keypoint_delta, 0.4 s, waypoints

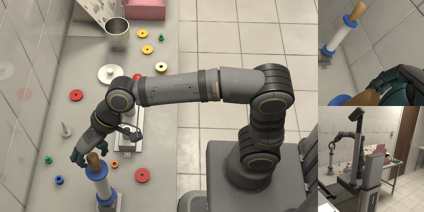R -167 864 405, 1 100 0, -87 1 -49, 40, tips 13 13 105, 18 66 105, 3 65 105. Base. Camera 1214, 0 84 54, 100 0 0

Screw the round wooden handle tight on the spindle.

R500498498448501534545500464t500499500i500501500m500500500 B500500500
